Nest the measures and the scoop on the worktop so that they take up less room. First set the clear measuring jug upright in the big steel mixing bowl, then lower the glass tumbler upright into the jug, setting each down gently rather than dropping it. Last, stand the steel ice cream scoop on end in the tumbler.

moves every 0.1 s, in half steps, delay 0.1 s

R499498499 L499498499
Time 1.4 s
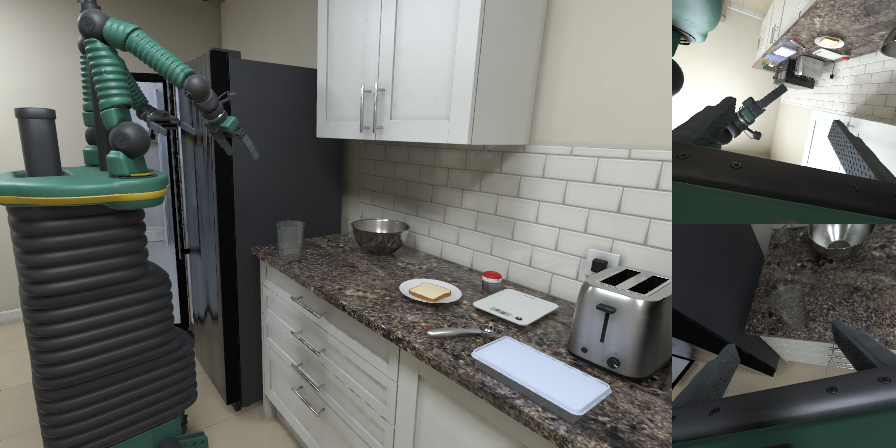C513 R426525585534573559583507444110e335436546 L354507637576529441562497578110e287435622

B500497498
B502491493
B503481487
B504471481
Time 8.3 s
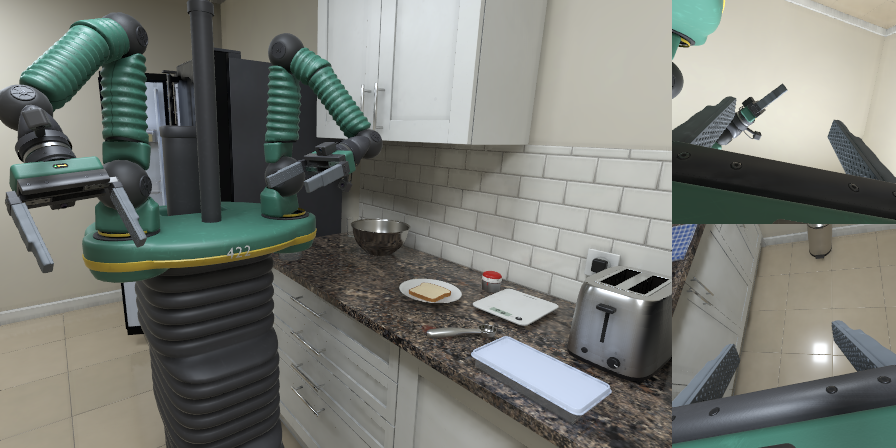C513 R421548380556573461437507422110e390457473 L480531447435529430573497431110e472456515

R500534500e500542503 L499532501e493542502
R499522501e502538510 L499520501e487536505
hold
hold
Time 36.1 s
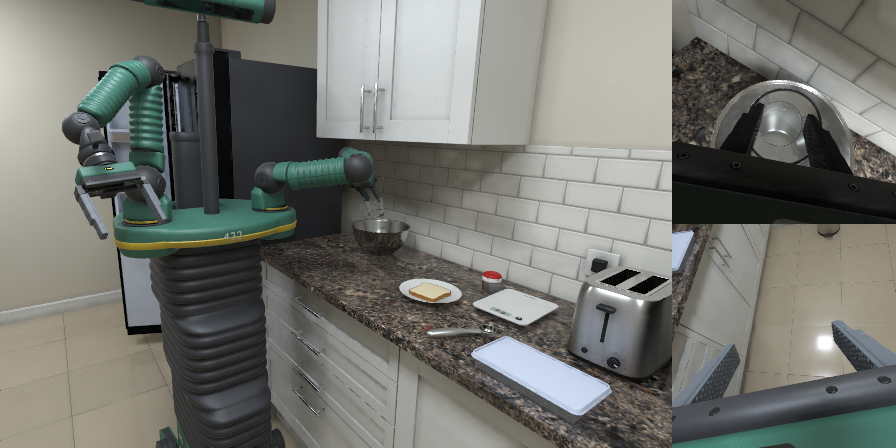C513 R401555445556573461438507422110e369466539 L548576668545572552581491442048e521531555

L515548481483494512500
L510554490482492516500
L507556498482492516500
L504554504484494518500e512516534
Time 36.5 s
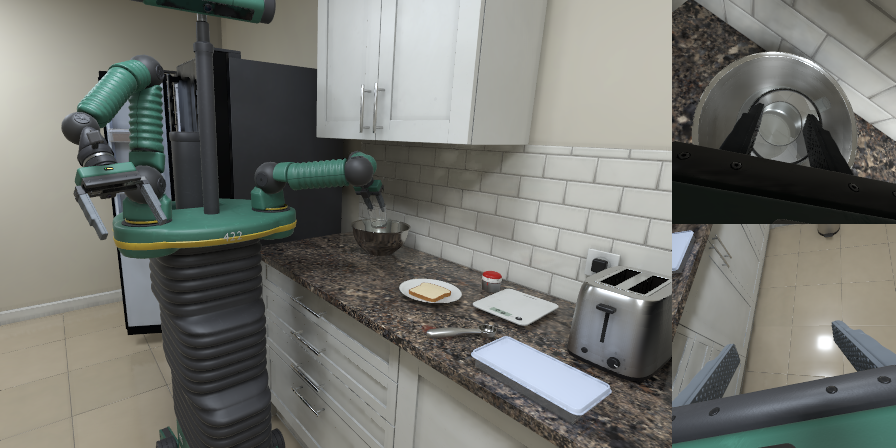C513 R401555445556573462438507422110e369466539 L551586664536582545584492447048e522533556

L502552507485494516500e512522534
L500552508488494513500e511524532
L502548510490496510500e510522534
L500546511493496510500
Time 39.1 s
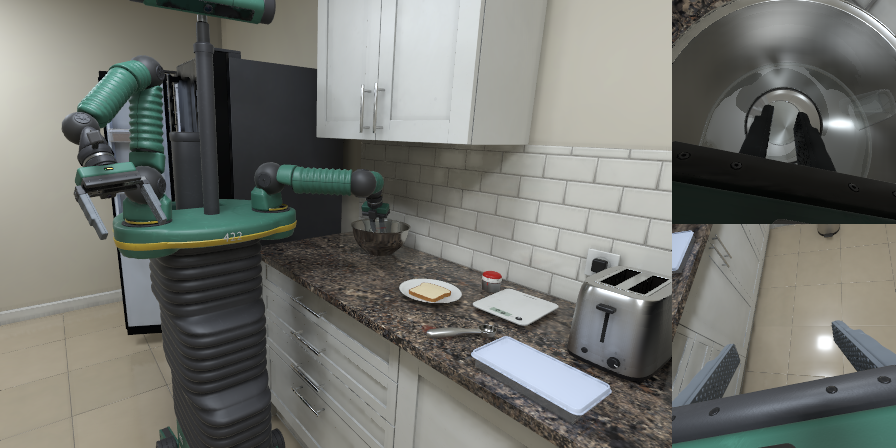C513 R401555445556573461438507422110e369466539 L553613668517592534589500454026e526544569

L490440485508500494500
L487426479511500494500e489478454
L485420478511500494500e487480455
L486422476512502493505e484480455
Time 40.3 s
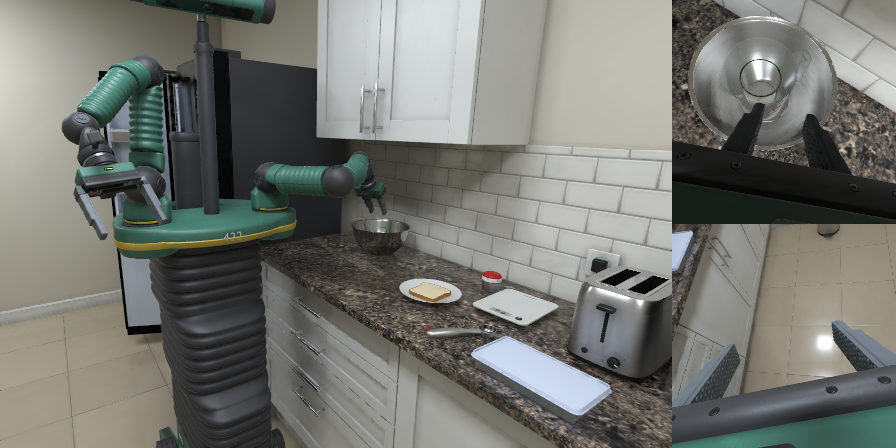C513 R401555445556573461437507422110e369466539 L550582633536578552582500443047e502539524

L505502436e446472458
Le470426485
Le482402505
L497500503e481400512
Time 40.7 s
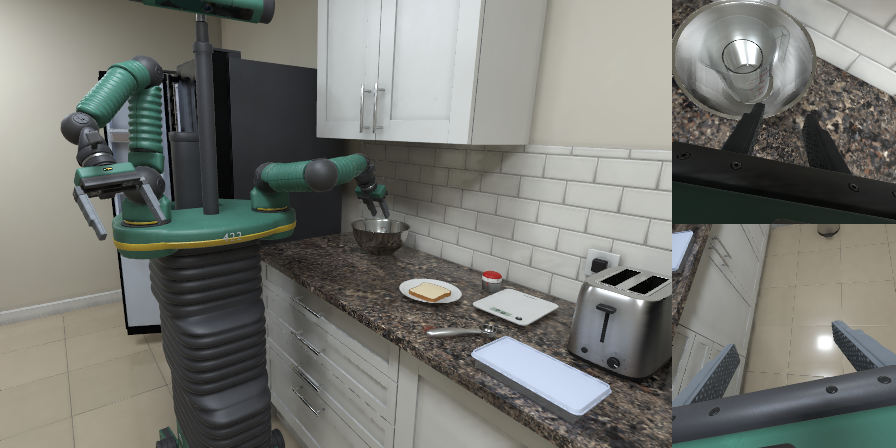C513 R401555445556573462438507422110e369466539 L550583625538578550580500440047e494532519

Le478402521
Le477404528
Le479408535
Le480414542
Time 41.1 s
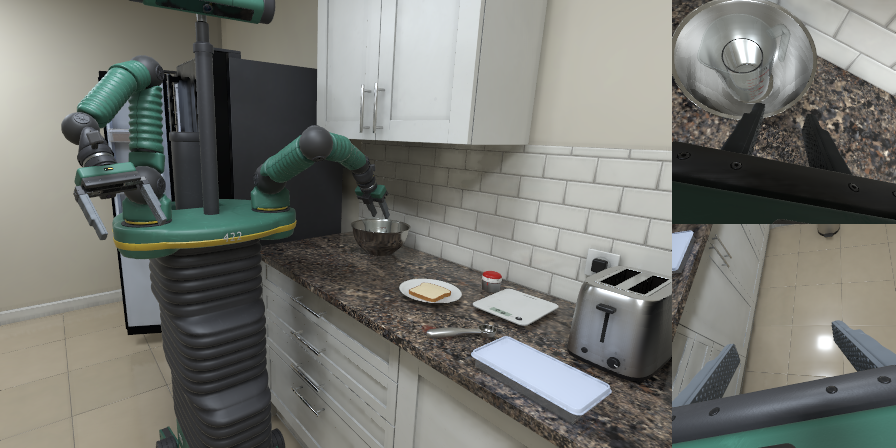C513 R401555445556573462438507422110e369466539 L550583625538578550579500439047e490511523

Le480420547
Le480428550
Le480438550
Le483450547
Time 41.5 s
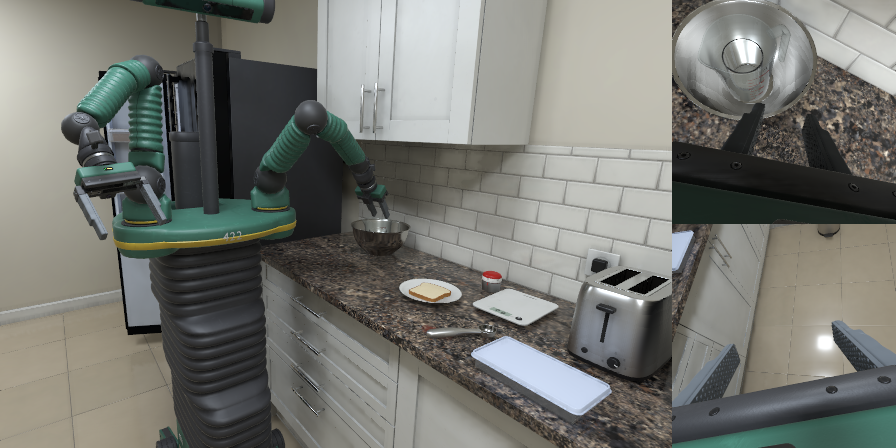C513 R401555445556573462438507422110e369466539 L550583625538578550580500439047e485490536

Le489460541
L497498500500500500506e490468534
L502502469500506500500e480488501
L507506425501512501500e467514456
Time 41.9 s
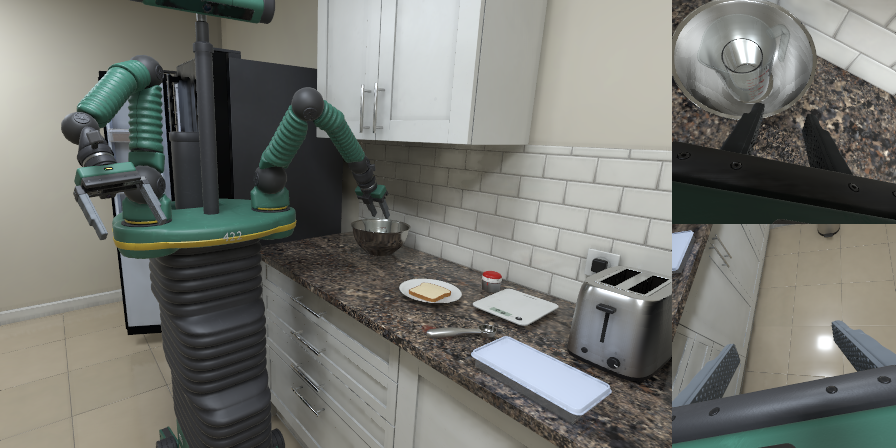C513 R401555445556573462438507422110e369466539 L550583624538578550579500439053e483484542

L512510393501516501500
L513512386500516503500
L513516389499516504500
L513518392499518504500
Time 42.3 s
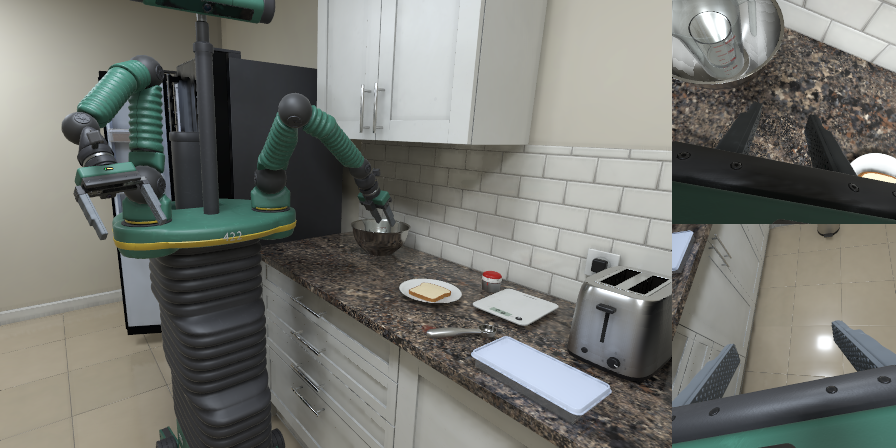C513 R401555445556573461437507422110e369466539 L553586602542578546572502431053e475489531

L515520393497518503500
L515520393496516504500
L516520392496516504500
L516520392496518504500e475518482
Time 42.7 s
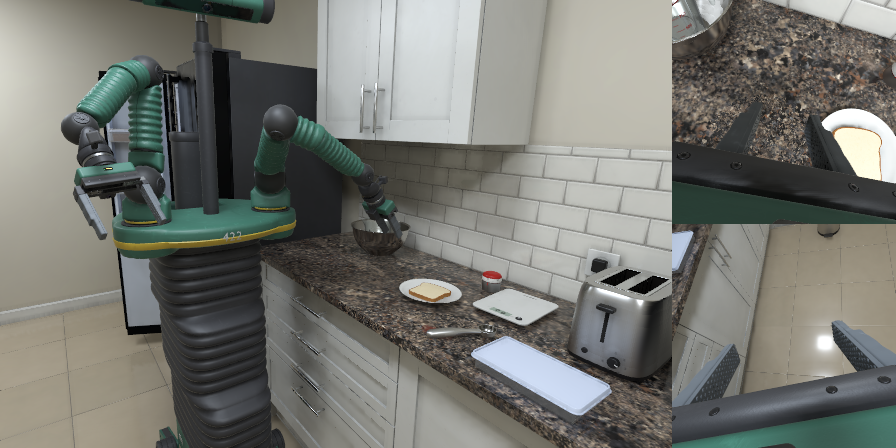C513 R401555445556573461437507422110e369466539 L557590579545580540563503422053e467498520

L516522392496518504500e486500498
L518522393496518504500e494494503
L518520393496518504500e501498501
L518522393496518504500e506502500
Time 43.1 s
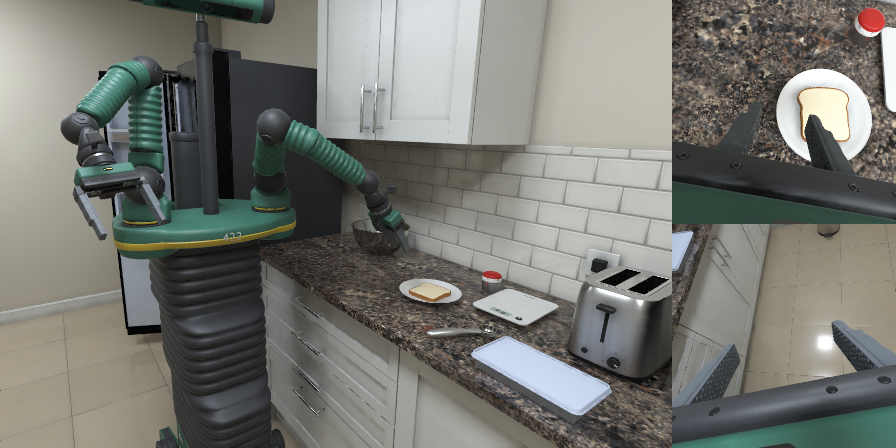C513 R401555445556573461437507422110e369466539 L561596553547582531551504414053e463501517

L518522393496518504500e507510496
L518522393496518504500e508518491
L516522392496518504500e514518491
L515522393496518504500e517520491
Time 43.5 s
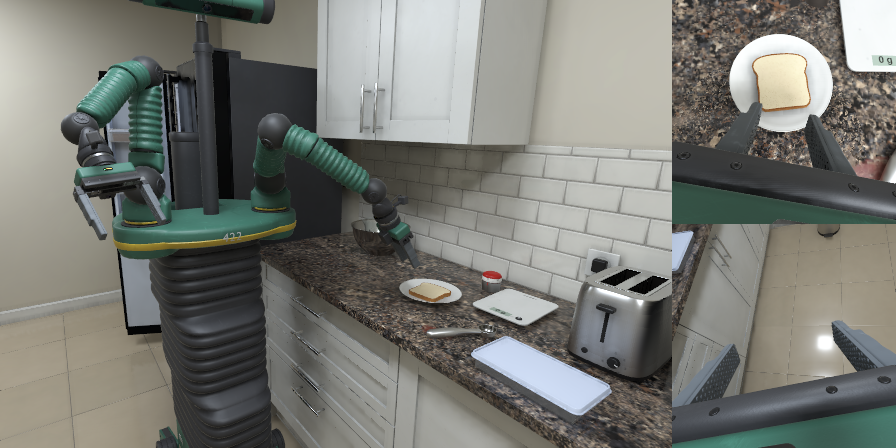C513 R401555445556573461437507422110e369466539 L564601532548584525541504409053e464504515

L516522395496518504500e518528489
L518522393496518504500e519536488
L518522396493518504500e522540488
L515522399493516504500e524540489
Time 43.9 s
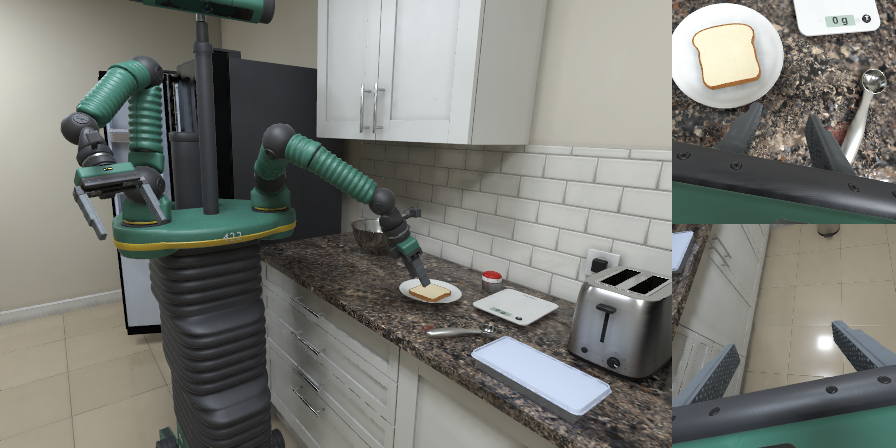C513 R401555445556573462437507422110e369466539 L568607506547587516528503404053e468512512

L515520408496516504500
L513518416497514503500
L512514429496512502500
L509512437496512502500
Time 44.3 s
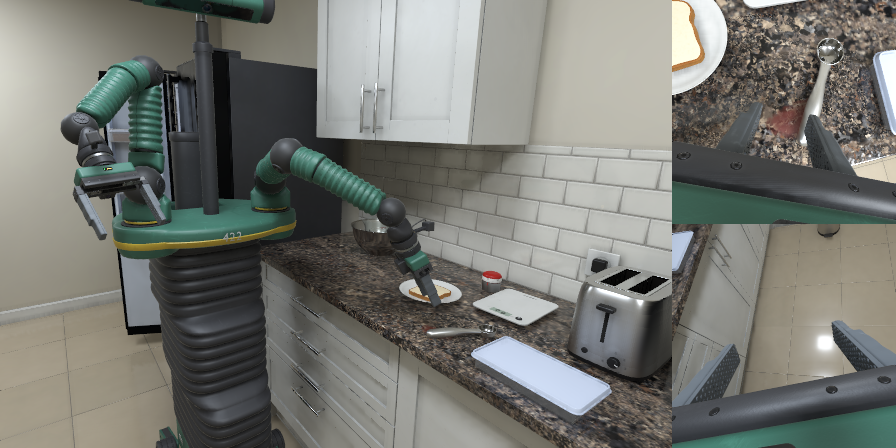C513 R401555445556573461437507422110e369466539 L571611490546588511519502402053e472519511

L508510450497510503500
L506506462497508503500
L505502477
hold
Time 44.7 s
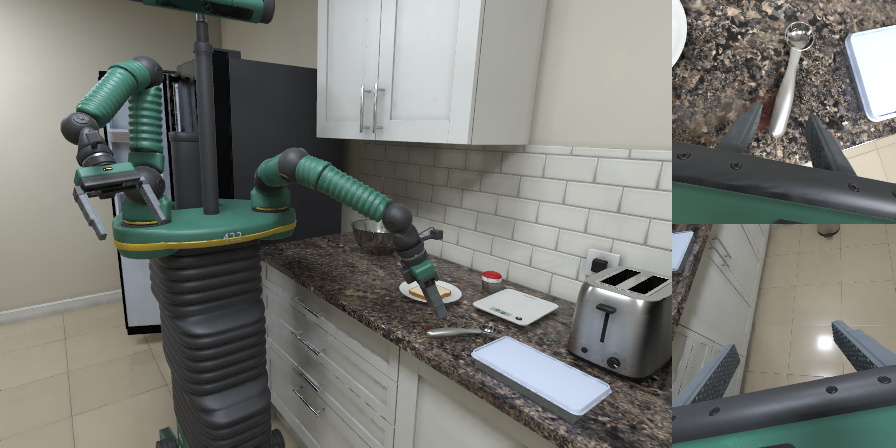C513 R401555445556573462438507422110e369466539 L573614479545589506513501401053e478526511

hold
L499496501
hold
L499498501500500500493
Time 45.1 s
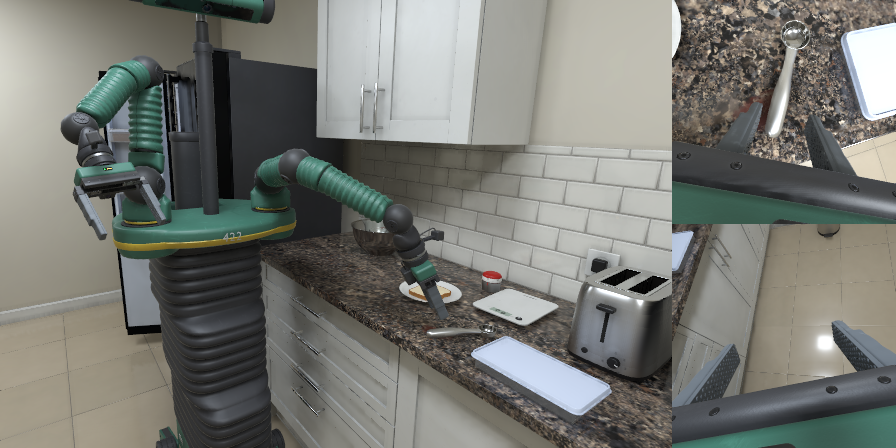C513 R401555445556573462438507422110e369466539 L573614479545589506513500401053e478526511

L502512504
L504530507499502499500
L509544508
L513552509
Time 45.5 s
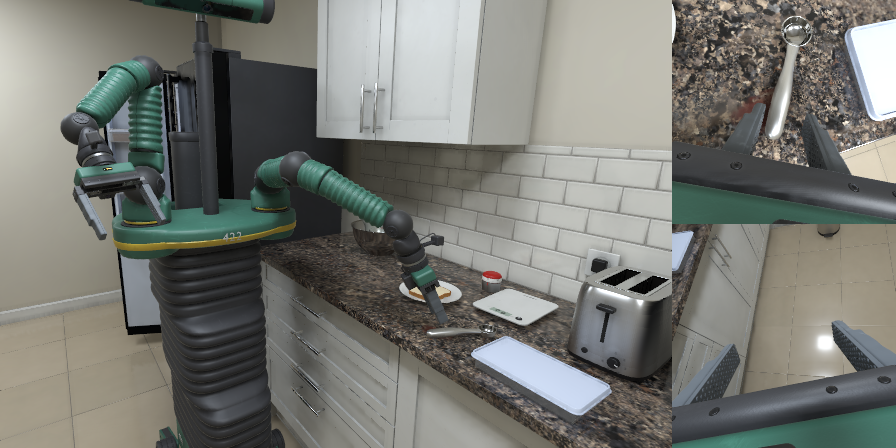C513 R401555445556573462438507422110e369466539 L573618479545589505512500401046e478528511

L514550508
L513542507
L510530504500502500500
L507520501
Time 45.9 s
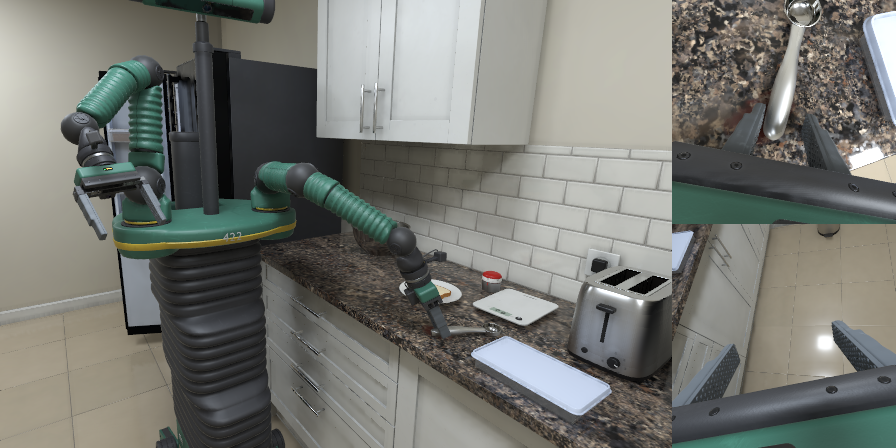C513 R401555445556573462438507422110e369466539 L577629480545589505511500401046e483536511

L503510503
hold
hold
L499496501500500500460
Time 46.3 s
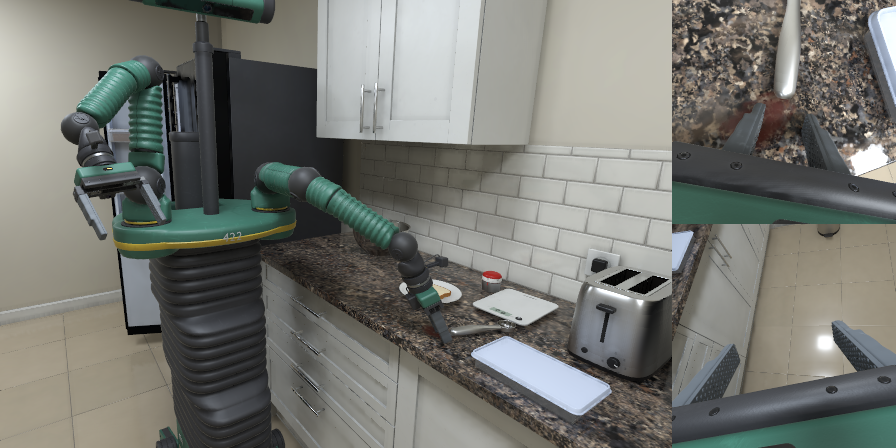C513 R401555445556573462438507422110e369466539 L577631480545589505511500401046e484538512

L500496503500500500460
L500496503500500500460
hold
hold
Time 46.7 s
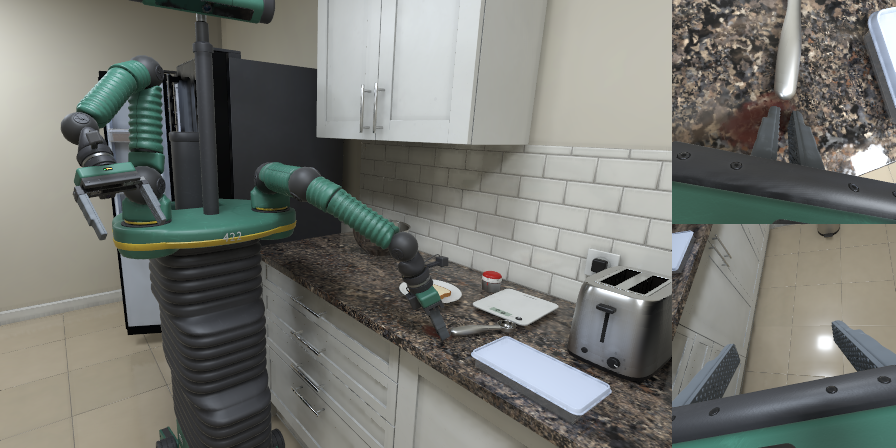C513 R401555445556573462438507422110e369466539 L577631480545589505511500401006e484538512

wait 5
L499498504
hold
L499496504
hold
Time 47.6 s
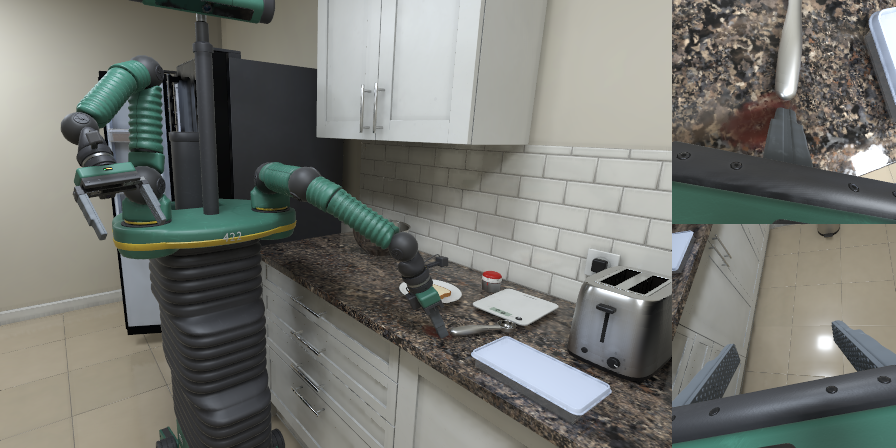C513 R401555445556573462438507422110e369466539 L577631481545589505511500401000e484538512

hold
L489482512499498501540
L481464526499496501540
L482450540499492501540
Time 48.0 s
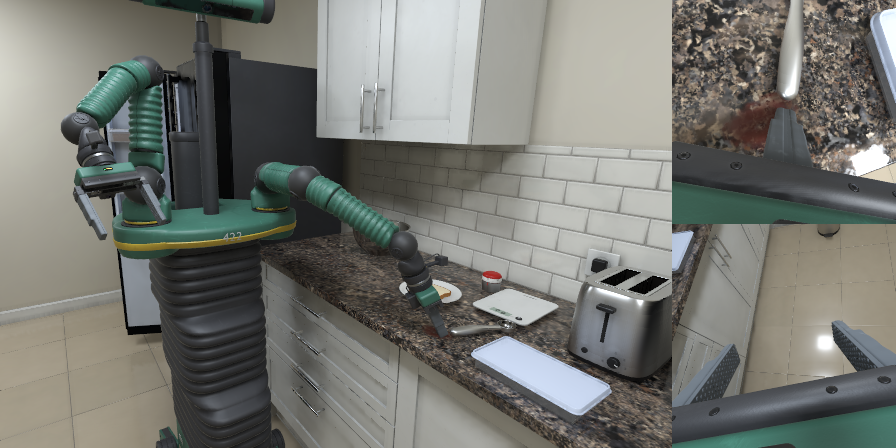C513 R401555445556573462438507422110e369466539 L577630482545589505512500401003e483536512

L489444550500490500534
L500446550500490500500
L509454546501488499500
L514462541503490500500
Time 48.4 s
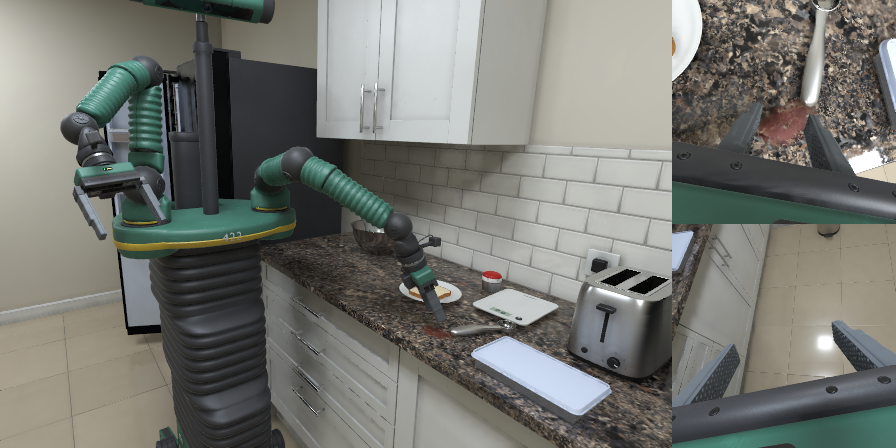C513 R401555445556573462438507422110e369466539 L575618492545589507519499402052e479522512

L514470532501492499500e500492503
L506482520e500498500
L500492508e499502499
hold
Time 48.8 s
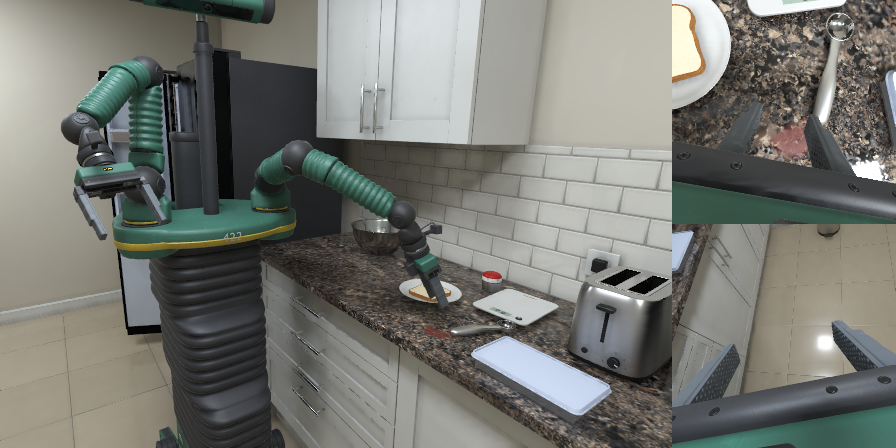C513 R401555445556573462438507422110e369466539 L577614497545589510523500403052e479520513

hold
hold
hold
B504500500
B517500500
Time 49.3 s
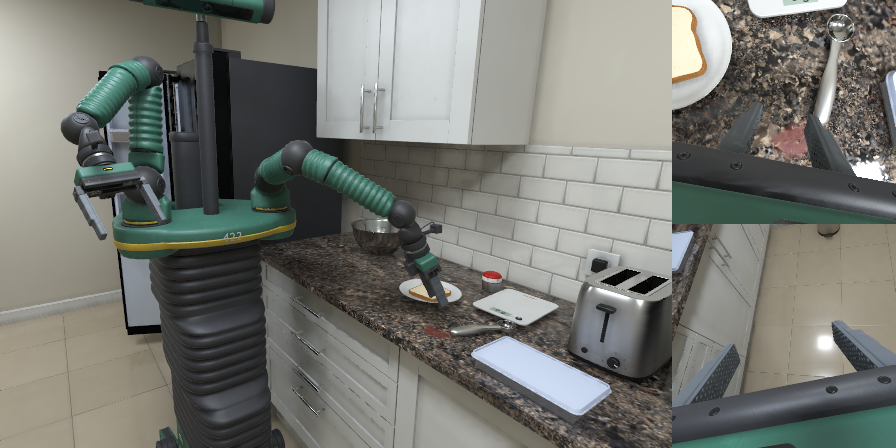C513 R401555445556573462438507422110e369466539 L577614497545589510523500403052e479520513

B531500500
L504504493501500501500 B538500500
B536500500
B525500500
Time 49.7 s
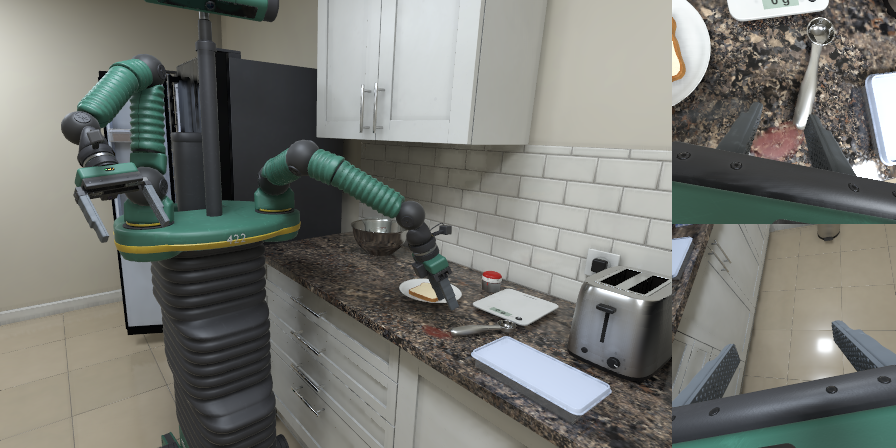C513 R407555436556573461438507422110e376466530 L583613488545589510523500403052e486521504

hold
hold
hold
hold
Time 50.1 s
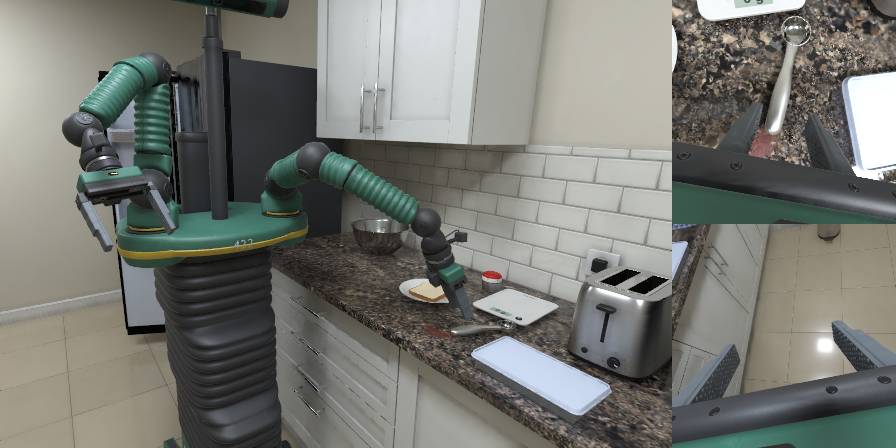C513 R412555430556573462438507422110e380466525 L588614482544589511523500403052e489520498

hold
L507506493
hold
hold
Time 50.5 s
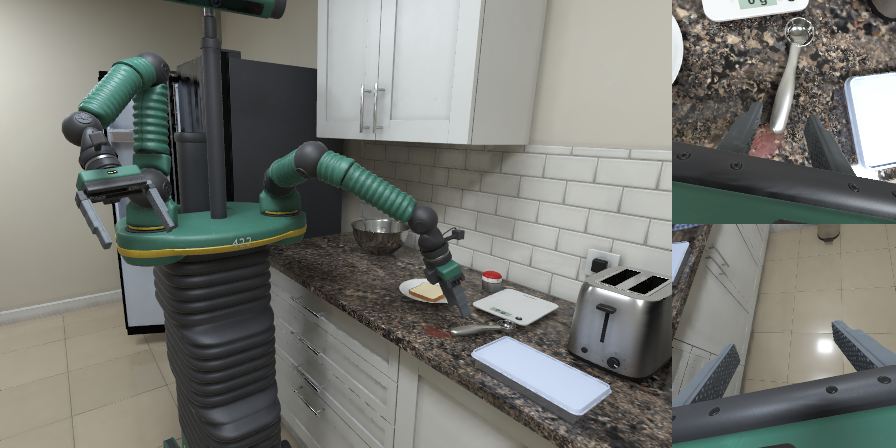C513 R412555430556573462438507422110e380466525 L587614482544589511523500403052e489521499

hold
hold
L506518503500500500494
L514538505
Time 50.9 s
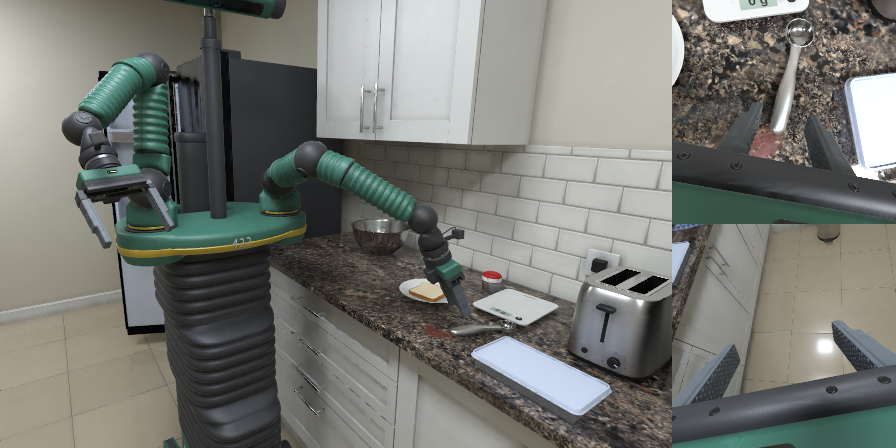C513 R411555431556573461438507422110e380466525 L587614483545589510523500403052e490522498

L519550506
L520552508499502501500
L517546508
L513536507
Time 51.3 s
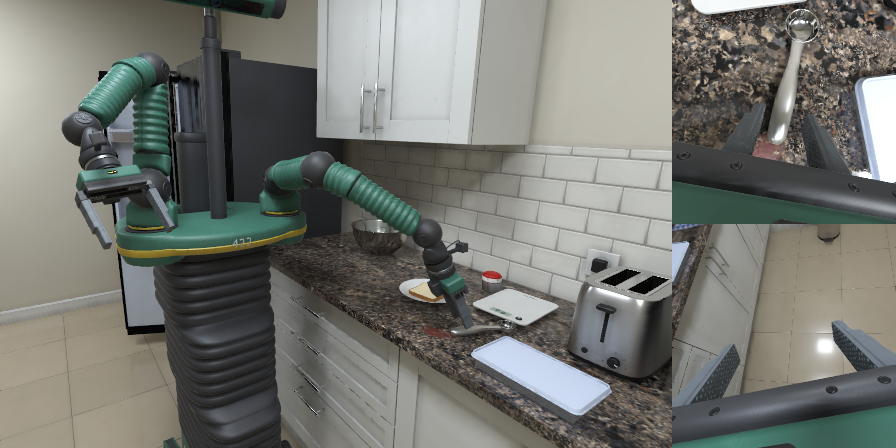C513 R411555431556573462438507422110e380466525 L591624484544589511523500403046e494528499

L509526505
L506518503
L503508503
hold
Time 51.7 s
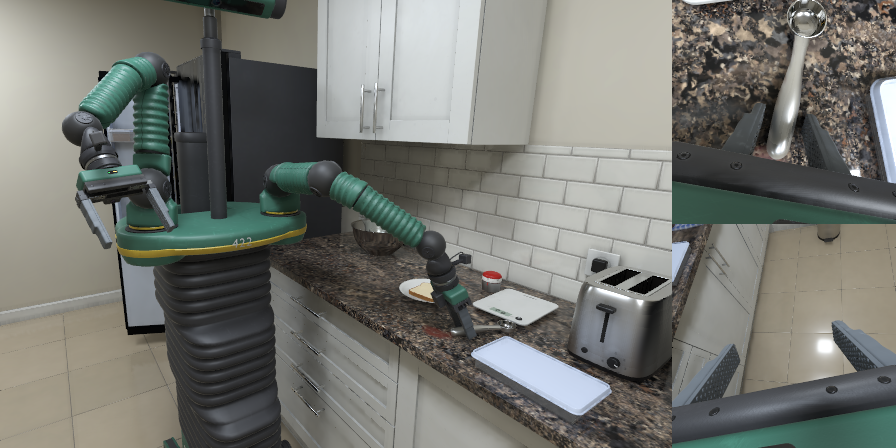C513 R411555431556573462438507422110e380466525 L594631485544589510523500403046e498533500

hold
L499496501500500500460
L499496501500500500460
L499496501500500500460
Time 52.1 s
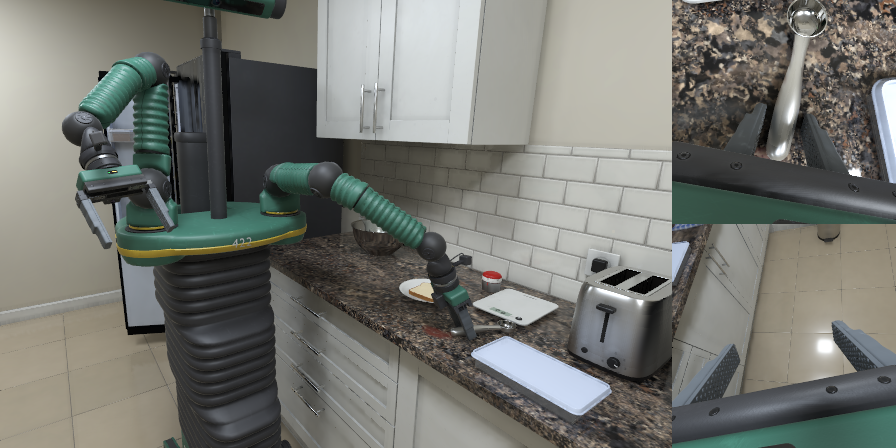C513 R411555431556573462438507422110e380466525 L594631485544589510522500403036e498533500

L499498501500500500471
hold
hold
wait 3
L499478501
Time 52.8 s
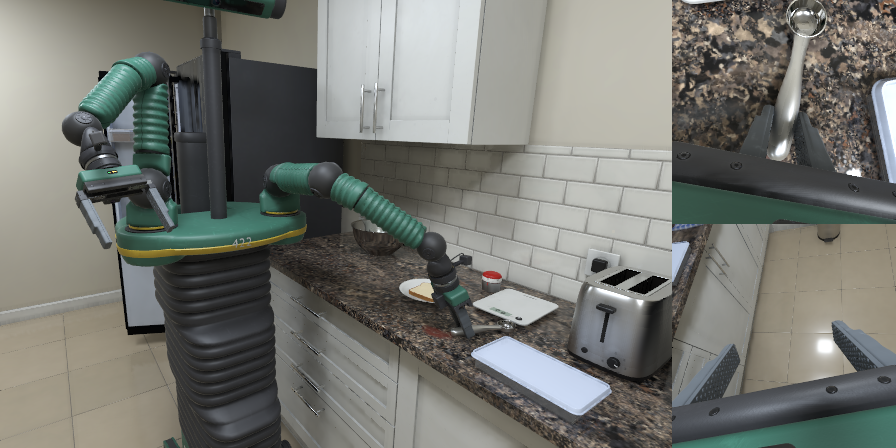C513 R411555431556573462438507422110e380466525 L594631485544589510522500403026e498533500

L497458503
L496436507501502501500
L492422517506506503500
L490416534510510507500
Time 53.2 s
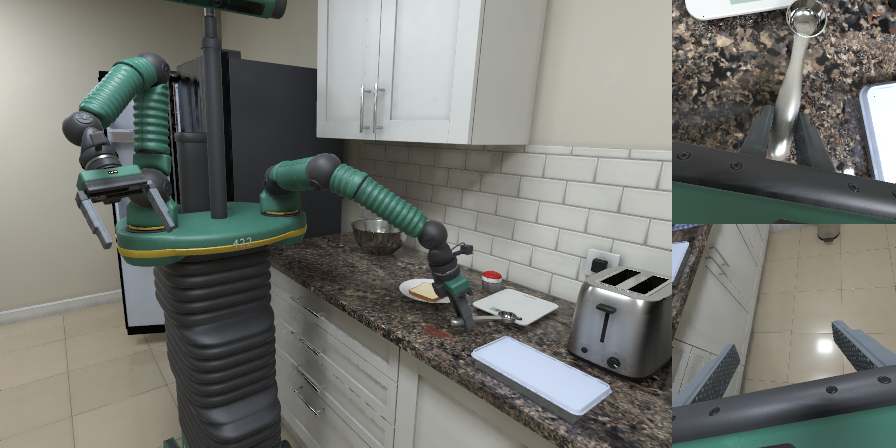C513 R411555431556573462438507422110e380466525 L593622485543590510521501402026e497528500

L485418554515516511500
L480424571519522515500
L476430584523526519500e497444524
L472436594528528523500
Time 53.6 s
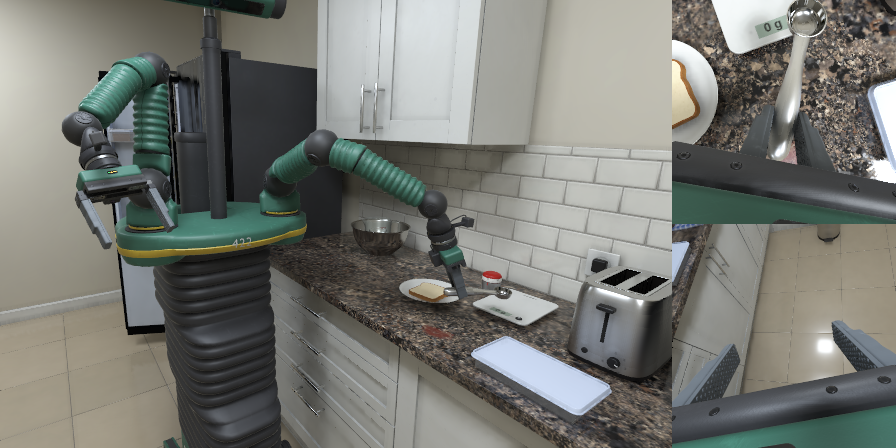C513 R411555431556573462438507422110e380466525 L590606497537592515507513401026e495513504

L472442600529530524500
L470448603529530524500
L470450606529530524500
L470452606531532526500
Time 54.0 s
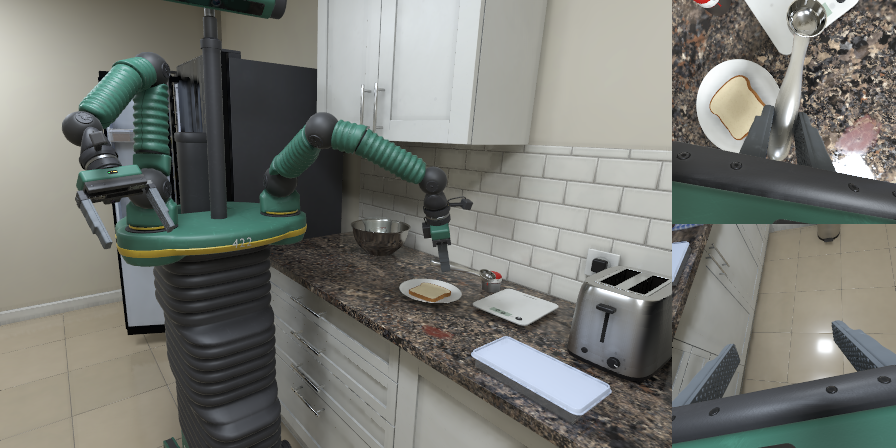C513 R411555431556573462438507422110e380466525 L584595517525593526481531407026e495502511

L470454606531532526500
L470456609532532524500
L468456610532530524500
L470456609532530527500e495484511
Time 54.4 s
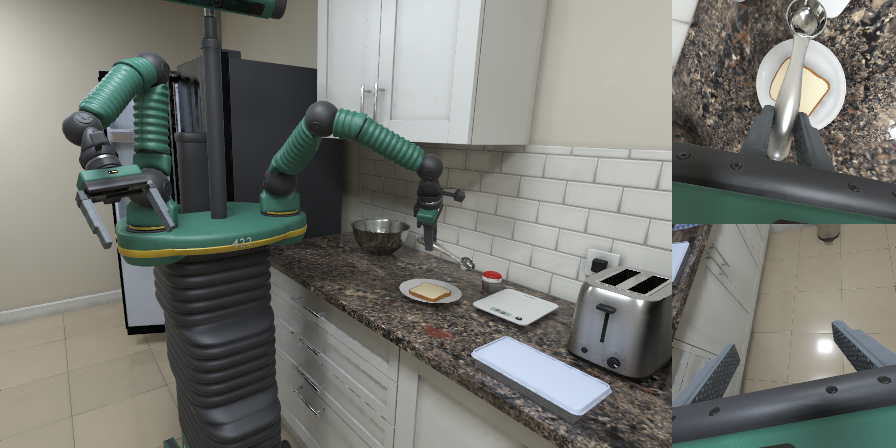C513 R411555431556573462438507422110e380466525 L578586540517590541454544423026e495495517

L470456609532530527500
L470456609532530524500
L470456609532530524500
L470456609533530526500
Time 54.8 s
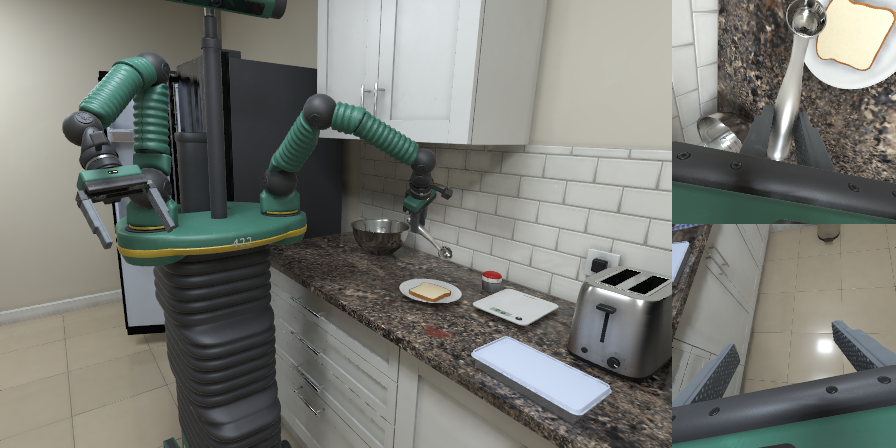C513 R411555431556573462438507422110e380466525 L572577562511581557430547446026e493490520

L470456609533530526500
L471458607532528524500
L471458607532528524500
L473458608532528524500
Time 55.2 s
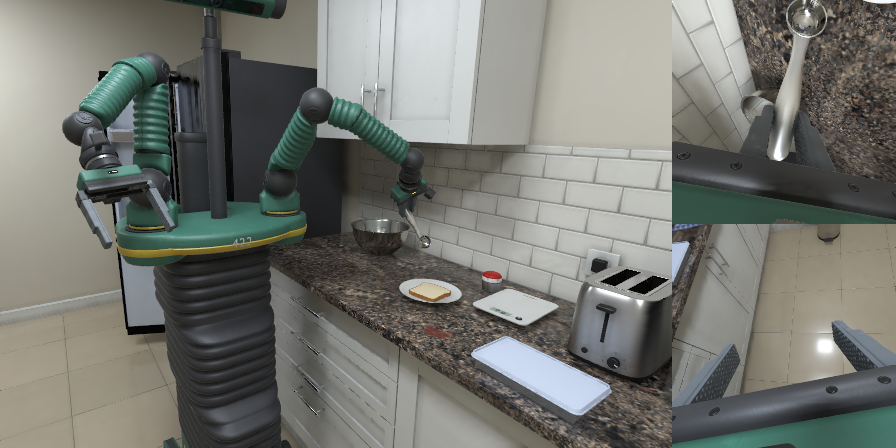C513 R411555431556573462438507422110e380466525 L566569584511569572413542473026e491486523

L473458608532526524500e491500495
L473460608532524522500
L472462606532524522500
L475466606530524520500
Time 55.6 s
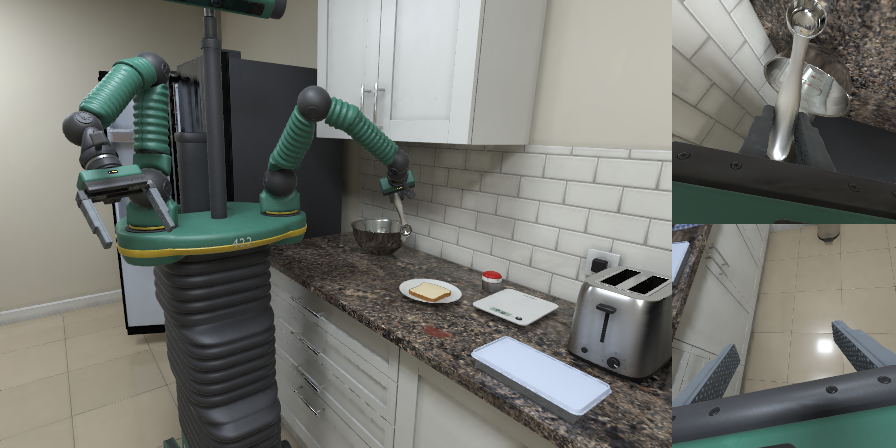C513 R411555431556573462438507422110e380466525 L561562607515554583404529498026e489485524

L475468606529524519500
L477472601526522516500
L481478594525520515500
L485486587520516513500
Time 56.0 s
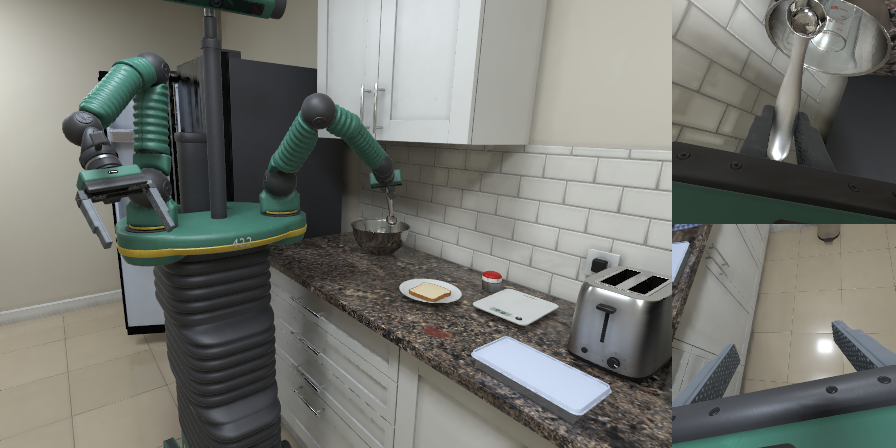C513 R411555431556573462438507422110e380466525 L556557629523540589403514519026e492490520

L486494577516514512500
L488498568510512510500
L489502558507510507500
L492504547506508505500
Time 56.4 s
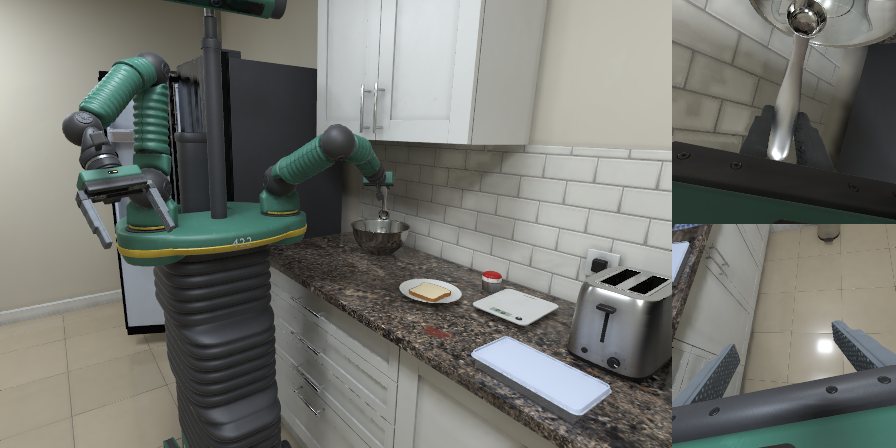C513 R411555431556573462438507422110e380466525 L554556644528533590404504529026e505510513

L494504538503506506500
L495502523
L496498507500502500500
hold
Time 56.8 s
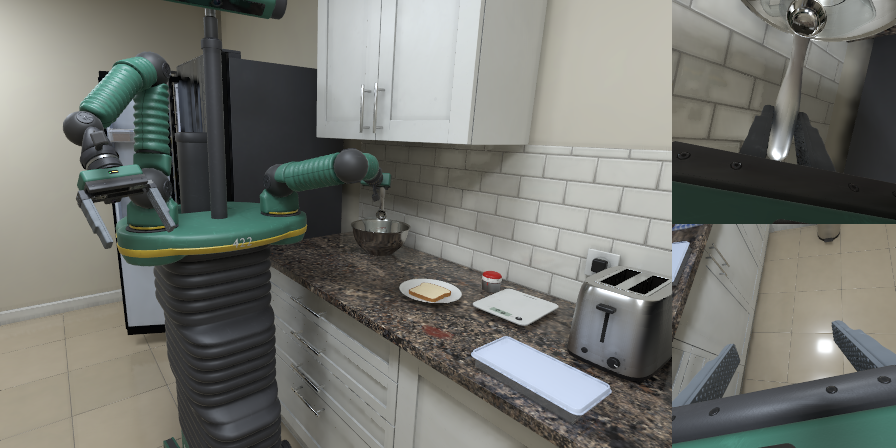C513 R412555431556573461438507422110e380466525 L553558651531533589405500532026e514525514

hold
hold
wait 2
L494496500
hold
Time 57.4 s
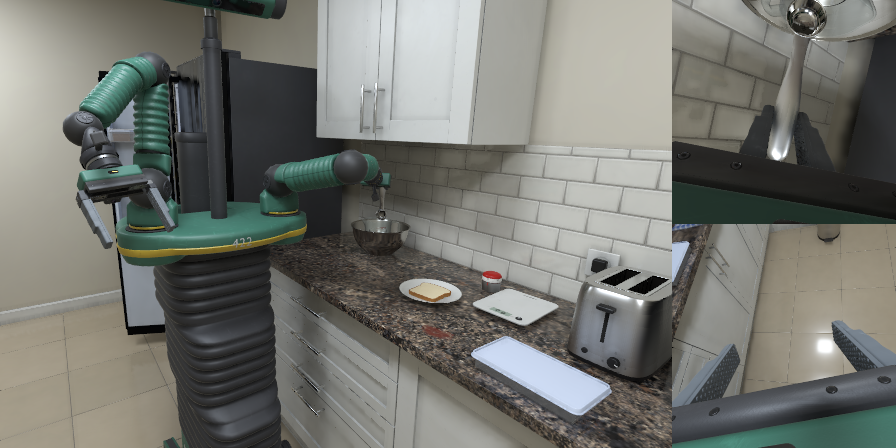C513 R412555431556573461438507422110e380466525 L553558650531533589405501533026e514526514

hold
hold
L496504516499502501500
L495514531497504503500
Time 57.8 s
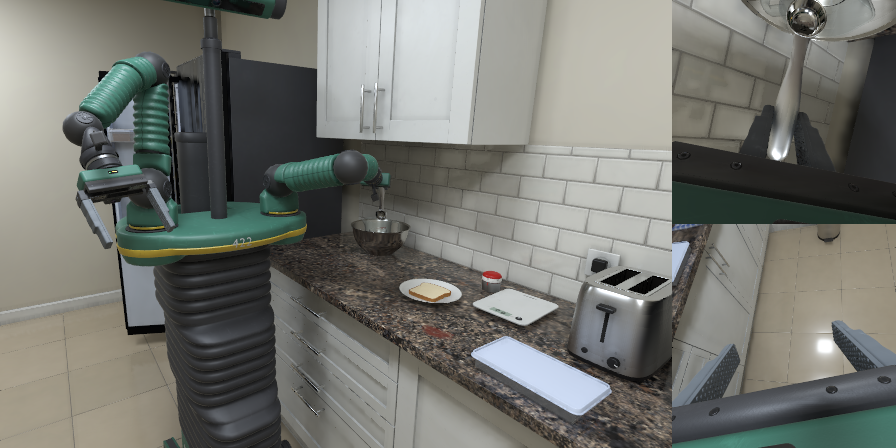C513 R411555431556573462438507422110e380466525 L553558650531533589406501533026e514526514

L497524544496506504500
L497532547495506506500
L497538547490506507500
L499542542489508506500
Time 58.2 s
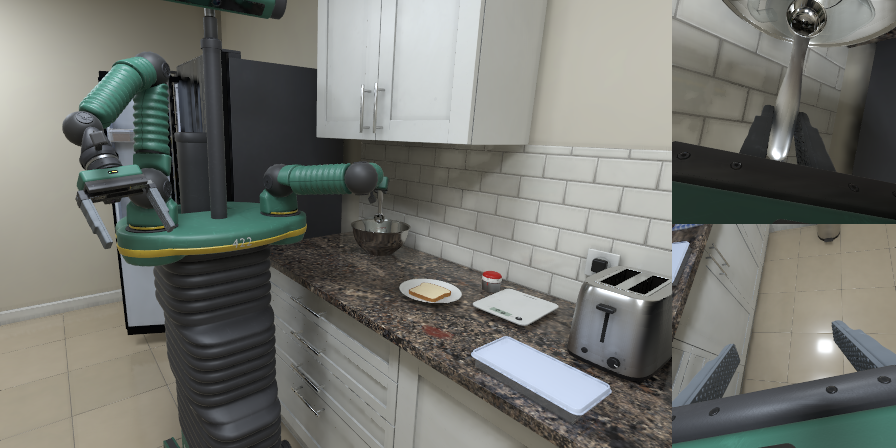C513 R412555431556573462438507422110e380466525 L553564659533537587407498536026e522534521

L498546537487508505500
L500548533486506503500
L501550528486506503500
L501552525487506505500
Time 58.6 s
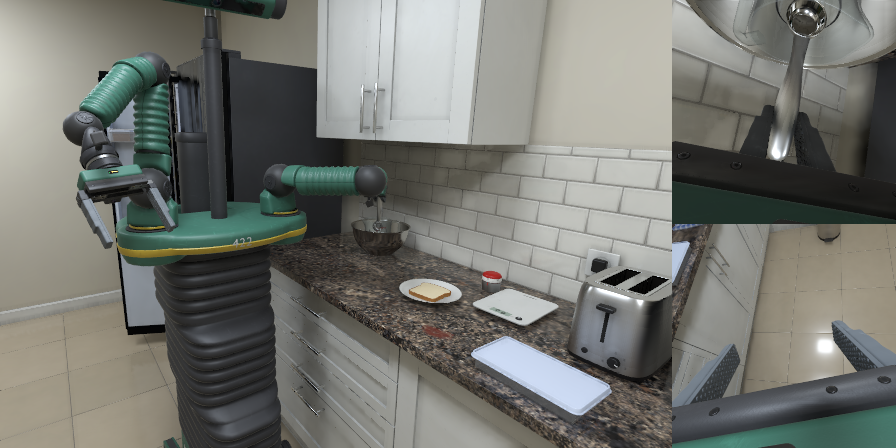C513 R412555431556573462438507422110e380466525 L554575667536547581409499541026e529537533

L502552521487504505500
L505548518489504503500
L505542515490502502500
L502534515493502502500
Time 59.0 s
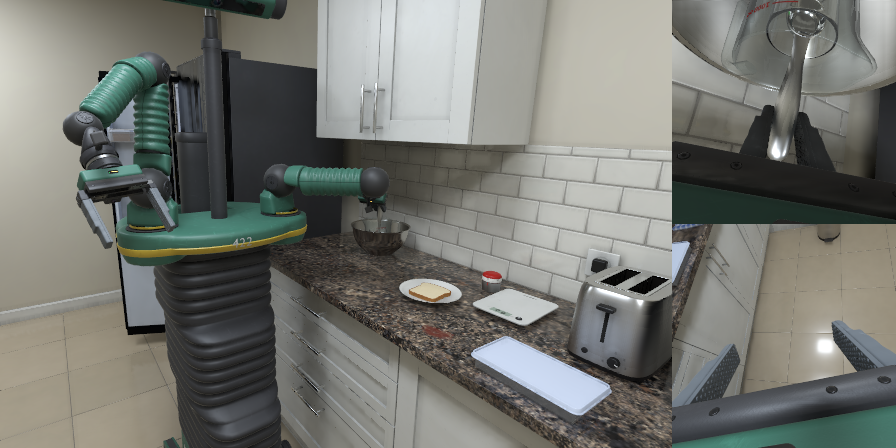C513 R412555431556573462438507422110e380466524 L555588672537555575410500544026e534540544

L500528511492500503500
L500520508492500503500
L500512506493500502500
L500506503496500502500
